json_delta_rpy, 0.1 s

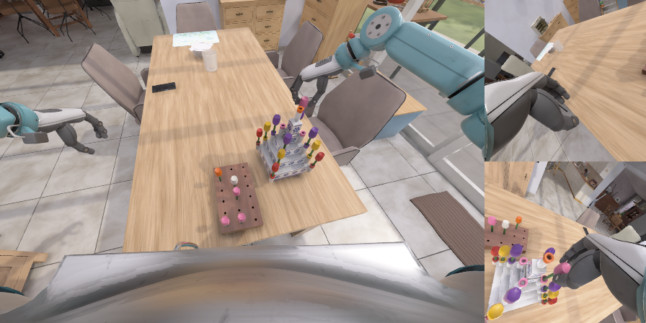R 555 -220 335, -4 1 -100, 43 90 -1, 26, tips 16 26 125, 20 66 126, 4 66 125. L 419 401 319, 0 0 -100, -99 10 0, 41, tips 15 -19 124, 21 -75 126, 4 -75 125. Base. Head -2 57. Camera 112 -2 672, 54 -2 -84, -4 -100 0

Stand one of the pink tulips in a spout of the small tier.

{"right": {"position": {"x": -7.2, "y": 3.5, "z": 6.8}, "grip": 0.39, "index": {"index_x": 0.8, "index_y": 1.7, "index_z": 0.0}, "middle": {"middle_x": 0.0, "middle_y": 2.8, "middle_z": 0.9}}, "left": {"grip": 0.44}}
